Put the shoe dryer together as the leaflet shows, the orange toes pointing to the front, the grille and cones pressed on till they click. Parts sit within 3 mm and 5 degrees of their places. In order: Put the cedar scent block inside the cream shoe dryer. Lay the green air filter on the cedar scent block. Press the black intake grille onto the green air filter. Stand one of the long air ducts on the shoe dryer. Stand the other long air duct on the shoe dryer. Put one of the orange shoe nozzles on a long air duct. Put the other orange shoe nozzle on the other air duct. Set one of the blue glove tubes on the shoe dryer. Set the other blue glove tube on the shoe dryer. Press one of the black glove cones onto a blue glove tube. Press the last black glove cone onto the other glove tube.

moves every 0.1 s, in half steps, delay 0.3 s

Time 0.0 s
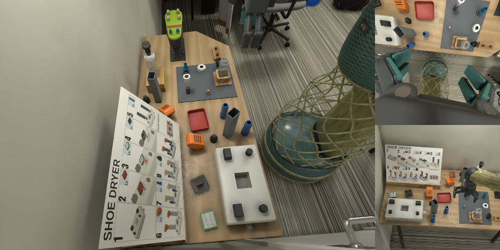C559 R543599394501600500512500599112e621473455

hold
B502500504
B506500515
B511500530
R496502496 B515501544
R497502494 B519501556
B523501564
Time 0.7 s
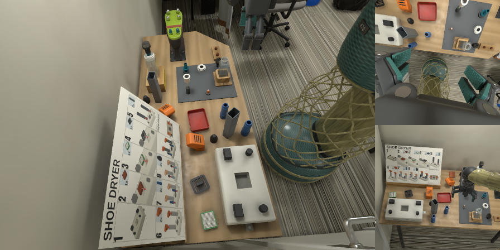C559 R542599388501600500507500600112e616473452

R500500497 B525502568
B526502571
B525502567
B523501562
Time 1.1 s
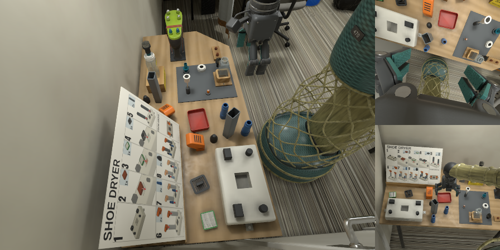C559 R539599357501600500488500599112e600473435

B520501553
B516501543
R500500503 B510500529
B505500513
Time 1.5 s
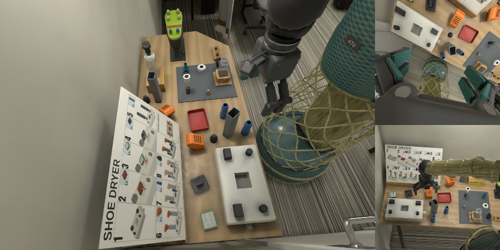C559 R541599328501600501470499595112e587473415

R503496506
hold
hold
hold
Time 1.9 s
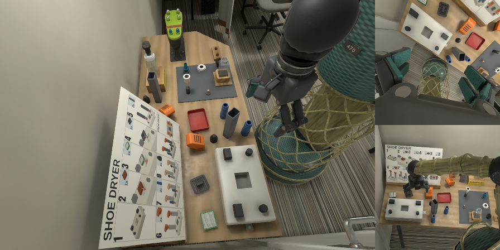C559 R543599320500600501465499594112e584473410

hold
hold
hold
hold
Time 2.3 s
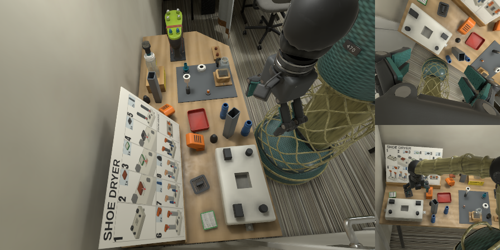C559 R543599320501600501465499594112e584473410

hold
hold
R496498501
R489498503e479506513
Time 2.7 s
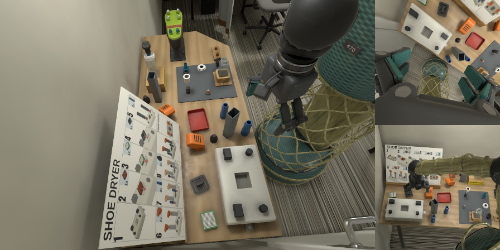C559 R543599320500600501465499594112e584473410

R482496504499500499500e463512523
R472496506499498496500e455516528
R466496509e448520533
R459496510499500499500e439526538
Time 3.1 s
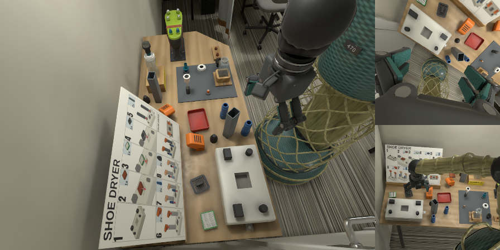C559 R541599321501600501465500594112e580475413

R449496514499502499500e432530546
R442500521497502497500e428536550
R432502526497504497500e425544556
R424506531499504499500e424550560
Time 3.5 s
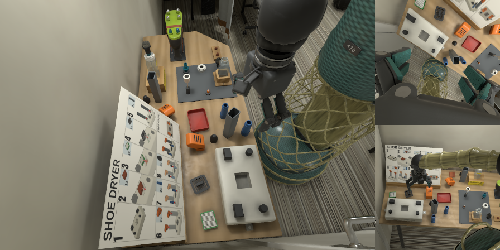C559 R530598324503600499464502593112e567480421

R418508537499506501500e424554563
R414512544499508501500e428558564
R411516550500510503500e434562564
R413522554500512503500e439562564
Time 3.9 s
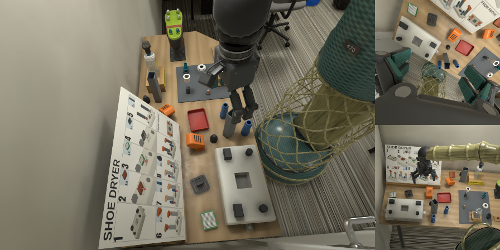C559 R515599330504600498467503594112e550491434

R414524556500512503500e447562562
R418526560501512501500e454560558
R425526558503512503500e462554553
R434526555501512504500e469548548
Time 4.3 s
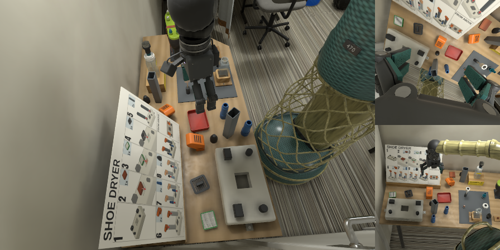C559 R494604343503600498476503597112e536505448

R445524550503510503500e475544543
R456520544503508503500e480536534
R466516534503508503500e486526526
R479510521e492518517
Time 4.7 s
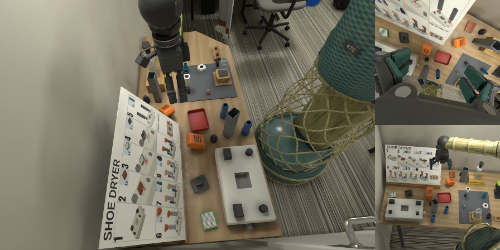C559 R481609354501600499484501599112e529516459

R490504510
hold
hold
R501500499500502500500
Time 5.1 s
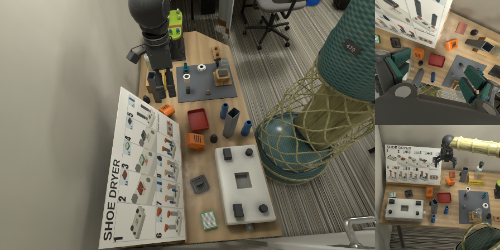C559 R476612359500600500487500599112e527521463

hold
R497502503500500500500
R489508509
R470516521500500500493
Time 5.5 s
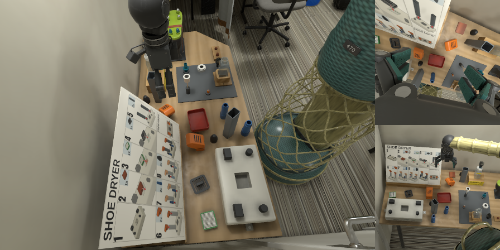C559 R476612359500600500488500599112e527520463

R446518540e489524520
R430518554500500500481e487530524
R418518557e486532520
R417528553501500501480e483538511
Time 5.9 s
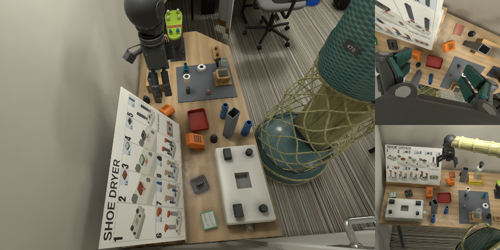C559 R469614364500600500488500599105e525523465

R421542543
R429562534501498501493
R445580524
R459592516e477556489
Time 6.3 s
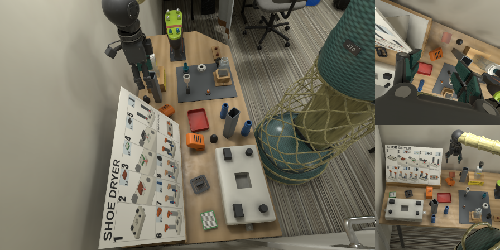C559 R451621376501600500487500599075e522532468

R472598509e479560490
R482602504e482556487
R490604501e483554486
R494600500
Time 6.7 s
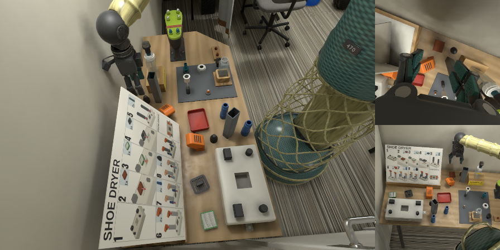C559 R441640380501600500487500599072e517544465

R497592497499500501500
R500574497
R501546499
R503526500e497518503
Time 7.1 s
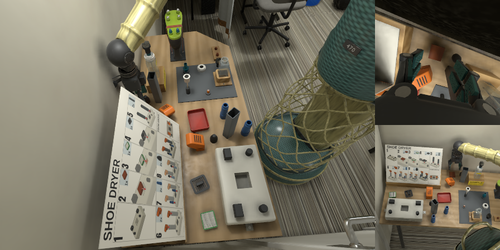C559 R439662381501600500487500599072e513555461

R501510499
hold
hold
hold
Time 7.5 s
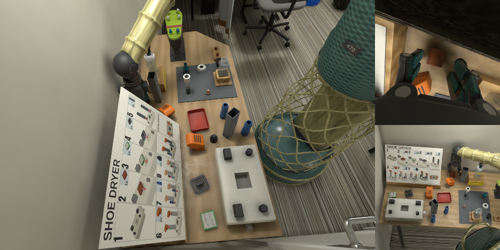C559 R439669381500600500487500599072e512559460

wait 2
R503516497500500500492
R504534496
R503548497
R501548499
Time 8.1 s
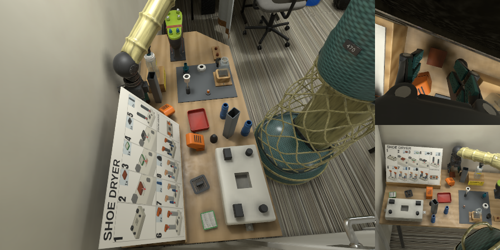C559 R439669380500600500487500599072e512560460

R503538500
R501522499500500500474
R501508499
R501502499e500504503
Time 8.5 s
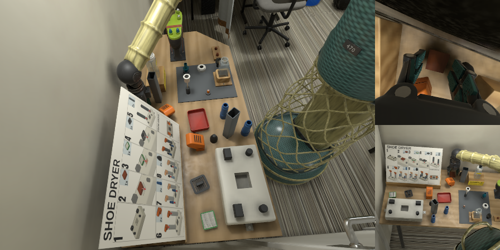C559 R440680380500600500487500599064e511565458

R500502500e500506506
hold
hold
hold
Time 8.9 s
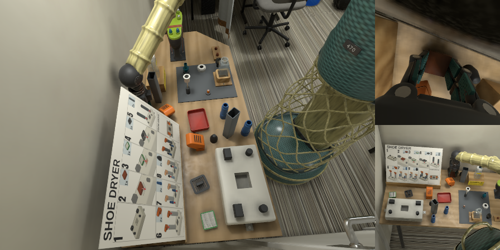C559 R440681380500600500487500599049e511566458

R500486500
R503466500
R511436497500498500500
R523414494500496500500e511446523
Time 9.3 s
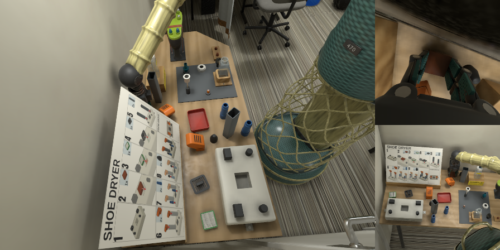C559 R440681380500600500487500599049e511566458

R540408488500490500500e514442528
R556416483500484500500e517440528
R571428477501478499500e517444523
R580440470501472499500e516452518
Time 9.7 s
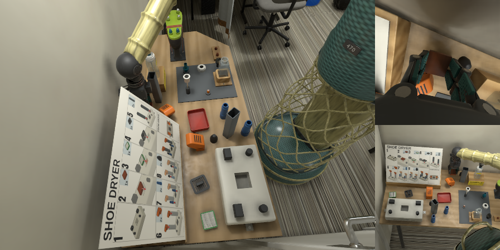C559 R445664379500600500483500598049e514554463

R586454464501466499500e513460510
R589464459501462499500e511466503
R590474454501462499500e508474494
R590480451500462497500e506480486
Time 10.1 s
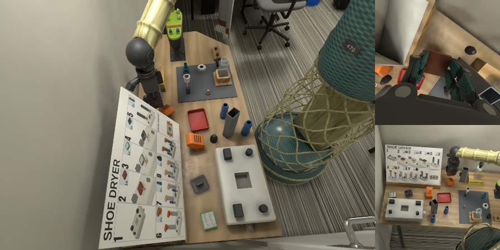C559 R461651373499600500463500593049e517543467

R587486446500462497500e504484482
R586490442500462500500e501488470
R585496440500462500500e500490463
R583498436499462499500e498496459
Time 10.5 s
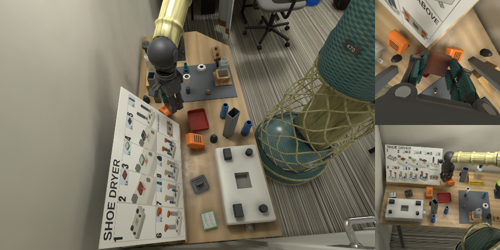C559 R483646361500600500435500576049e519538464

R580502433499462499500e498498451
R576504432500462500500e498502445
R575506428500462500500e498506439
R573508426500462500500e498508434
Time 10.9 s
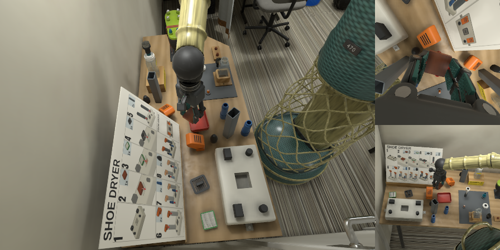C559 R499646349500600500418500557049e519536455

R569510425500462500500e500510429
R566512422500464500500e501514428
R563514419499464499500e502520424
R559516418499464499500e507518422
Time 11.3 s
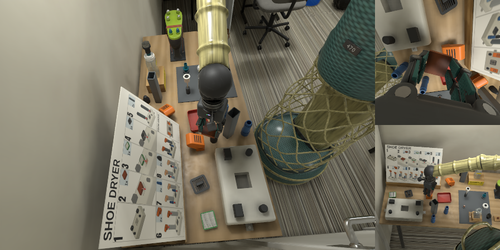C559 R514648333499600500405499531049e519537440

R556518415500468500500e510522417
R556522412500474500500e511528415
R549522411499480501500e515528414
R543526414499486501500e518530416
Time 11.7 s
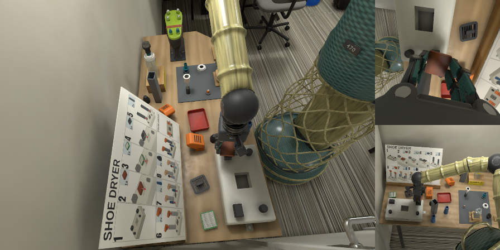C559 R528651315500600501400500505049e520542422

R534526423497492500500e518530428
R524528439e515528442
R513524467e508520466
R504518487e503512486
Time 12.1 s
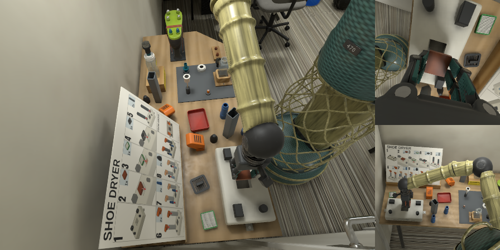C559 R538658294500600501400500493049e524548404

R500510497e499510496
R500504500e499504499
hold
hold
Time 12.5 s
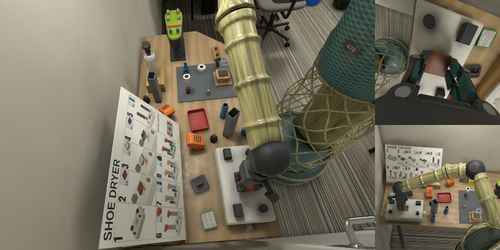C559 R539661291500600500400500493049e525552399

hold
hold
R499506513
R496514524503500500500
R496518524
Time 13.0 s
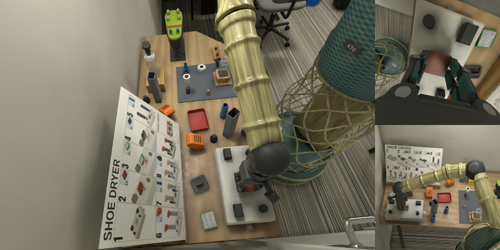C559 R539661291500600500400500493049e525552399

R497520517
R499518510
R500514503
R500512500e499510499
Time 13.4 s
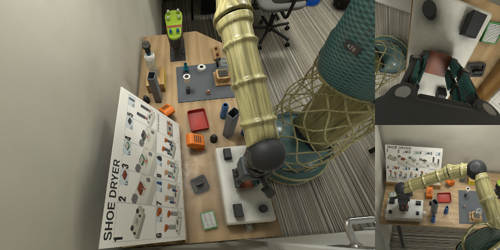C559 R538665296500600501400500493049e524552401

R500512500e497514500
R500508500
hold
hold
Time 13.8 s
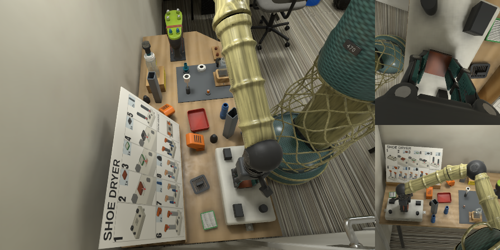C559 R538668296500600501400500493049e523554401

R501500499500500500513
R500500500
hold
hold
R500498500
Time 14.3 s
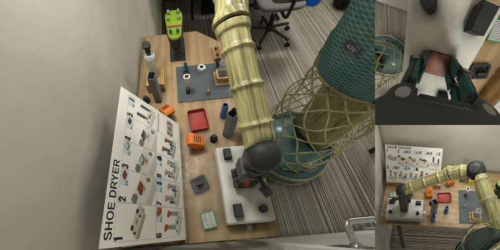C559 R538669296500600501400500493057e523555401

R500486500
R494472500500502500500
R472460497500512500500
R449460495500528500505e499486513
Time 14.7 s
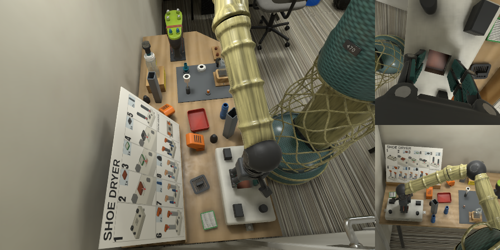C559 R538668296500600501400500493062e523554401

R439470490500546500500e499494507
R438484483500558500504e504496493
R440490475500564500500e508498480
R445492468500566500500e510506473
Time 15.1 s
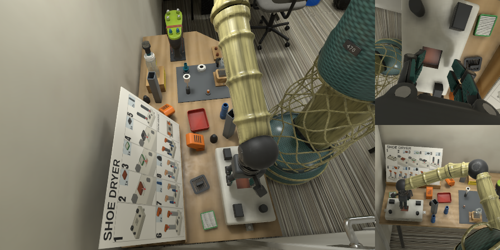C559 R530660295500600501400500509067e523551403

R450498462499564501500e514508466
R455502458499564501500e517512457
R464506451500564500500e521516450
R470508445499564501503e524520442
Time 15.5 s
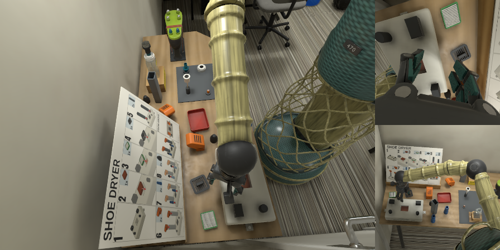C559 R517658289501600501416500554070e526552397

R476514442499564501503e528524438
R481520439499562501500e531532435
R490534442499546501500e528546438
R496544451500528503500
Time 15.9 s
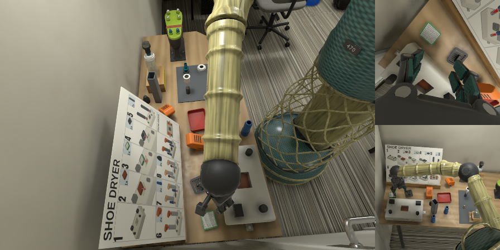C559 R509660277501600500458500591073e531556385

R500540472500514503500
R501526490
R501514501
R501506501
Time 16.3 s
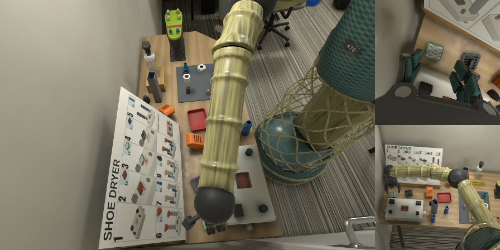C559 R507667267500600501481499598073e537566374

hold
hold
hold
hold
